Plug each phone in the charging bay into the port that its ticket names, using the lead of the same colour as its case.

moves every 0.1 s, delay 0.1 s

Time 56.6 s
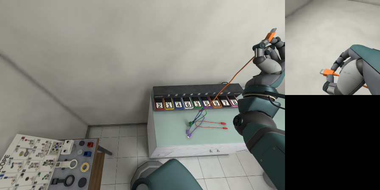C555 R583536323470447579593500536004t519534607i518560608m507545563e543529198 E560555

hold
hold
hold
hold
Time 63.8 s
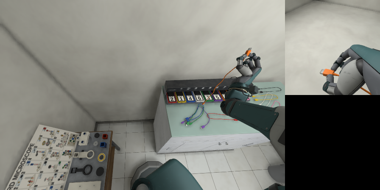C555 R609566351477447582596500527004t519534607i518560608m507545563e564537243 E560555

hold
R481500503500496500500
R463500507500493500500
R455499508500492500500
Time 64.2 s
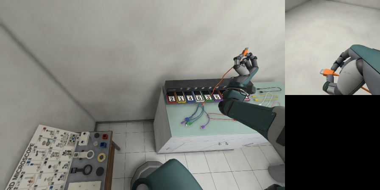C555 R601566352473447580595500532004t519534607i518560608m507545563e561536243 E560555

R454499508500491500500
R454500508500491500500
R457500508500492500500
R471500505500494500500
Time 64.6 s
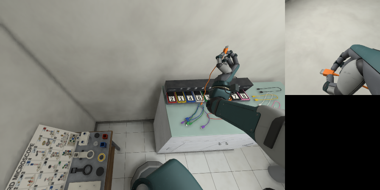C555 R582565355463447576590500543004t519534607i518560608m507545563e557535242 E560555

hold
hold
R499500500
hold
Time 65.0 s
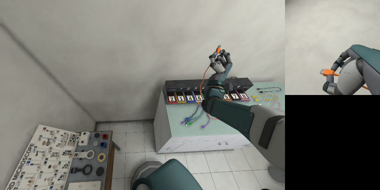C555 R579566355462447576589500545004t519534607i518560608m507545563e556535242 E560555

hold
hold
R500500500
hold
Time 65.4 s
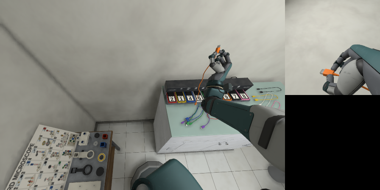C555 R579566356462447576589500545004t519534607i518560608m507545563e556535242 E560555

hold
hold
hold
hold
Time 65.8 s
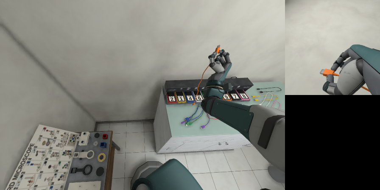C555 R579566356462447576589500545004t519534607i518560608m507545563e556535242 E560555

B502500498
B509500488
B521499472
R505501501 B533499455
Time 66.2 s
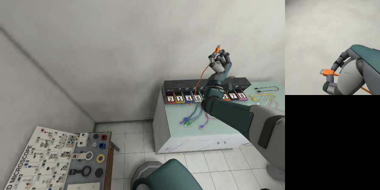C555 R580565356462447576589500545004t519534607i518560608m507545563e558535243 E560555

B543498443
B549497434
R501499499 B552497430
B552497432
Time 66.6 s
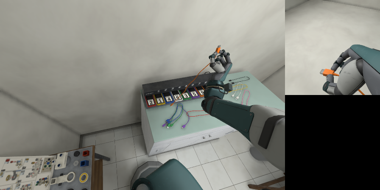C555 R580566355462447576589500545004t519534607i518560608m507545563e556535242 E560555

B548497437
R500500499500500499500 B541498446
B531499460
R496499498 B519499475
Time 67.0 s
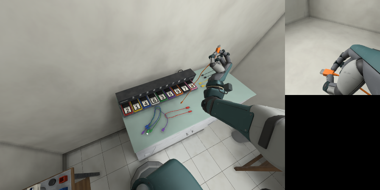C555 R579566355462447576589500545004t519534607i518560608m507545563e555535242 E560555

R496499498500500500500 B507500487
R496499499 B501500486
R498498499 B499500475
B500500469
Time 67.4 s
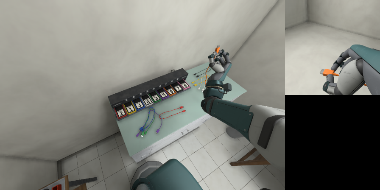C555 R579565356462447576589500545004t519534607i518560608m507545563e557535243 E560555

R504501500 B500500476
hold
hold
hold
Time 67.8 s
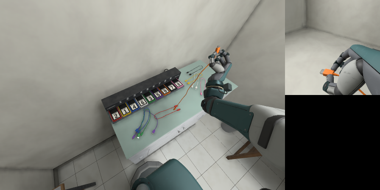C555 R579566356462447576589500545004t519534607i518560608m507545563e556535243 E560555

hold
R501500500
hold
hold
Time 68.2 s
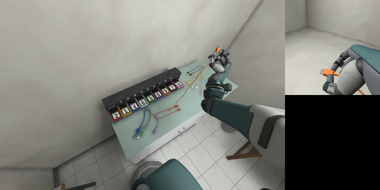C555 R579566356462447576589500545004t519534607i518560608m507545563e556535243 E560555

hold
hold
hold
R512500504500502500500
